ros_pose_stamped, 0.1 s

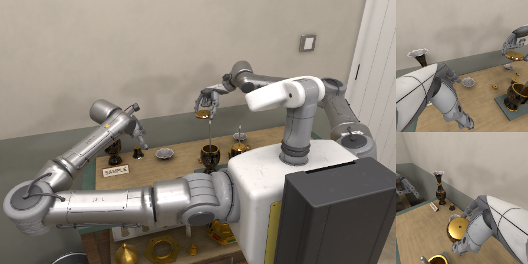R 623 62 1058, -25 43 -87, 87 50 0, 43, tips 12 9 134, 17 88 136, 7 49 67, -11 47 60. L 532 321 1035, -1 -50 -86, -100 0 1, 66, tips 10 5 134, 16 -107 135, 7 -47 80, -11 -43 71. Base. Camera -466 381 1593, 85 -23 -48, -27 -96 -3
right_pose: {position: {x: 0.6230, y: 0.0622, z: 1.0580}, orientation: {x: -0.485, y: -0.836, z: -0.130, w: 0.222}}
right_gripper: {position: 0.0427}
right_thumb: {thumb_x: 0.0118, thumb_y: 0.0093, thumb_z: 0.1342}
right_index: {index_x: 0.0171, index_y: 0.0879, index_z: 0.1356}
right_middle: {middle_x: 0.0066, middle_y: 0.0486, middle_z: 0.0675}
right_ring: {ring_x: -0.0111, ring_y: 0.0466, ring_z: 0.0602}
left_pose: {position: {x: 0.5317, y: 0.3207, z: 1.0347}, orientation: {x: 0.682, y: -0.683, z: 0.182, w: 0.186}}
left_gripper: {position: 0.0656}
left_thumb: {thumb_x: 0.0095, thumb_y: 0.0048, thumb_z: 0.1337}
left_index: {index_x: 0.0160, index_y: -0.1067, index_z: 0.1355}
left_middle: {middle_x: 0.0068, middle_y: -0.0472, middle_z: 0.0799}
left_ring: {ring_x: -0.0106, ring_y: -0.0434, ring_z: 0.0712}
base: {forward: 0.0000, left: 0.0000, turn_left: 0.000}

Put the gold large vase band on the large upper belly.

right_pose: {position: {x: 0.5980, y: 0.0615, z: 1.1031}, orientation: {x: -0.535, y: -0.805, z: -0.142, w: 0.214}}
right_gripper: {position: 0.0273}
right_thumb: {thumb_x: 0.0138, thumb_y: 0.0323, thumb_z: 0.1322}
right_index: {index_x: 0.0185, index_y: 0.0664, index_z: 0.1327}
right_middle: {middle_x: 0.0066, middle_y: 0.0486, middle_z: 0.0674}
right_ring: {ring_x: -0.0111, ring_y: 0.0468, ring_z: 0.0603}
left_pose: {position: {x: 0.5317, y: 0.3207, z: 1.0347}, orientation: {x: 0.682, y: -0.683, z: 0.181, w: 0.185}}
left_thumb: {thumb_x: 0.0094, thumb_y: 0.0048, thumb_z: 0.1337}
left_index: {index_x: 0.0164, index_y: -0.1074, index_z: 0.1354}
left_middle: {middle_x: 0.0068, middle_y: -0.0472, middle_z: 0.0800}
left_ring: {ring_x: -0.0106, ring_y: -0.0432, ring_z: 0.0713}
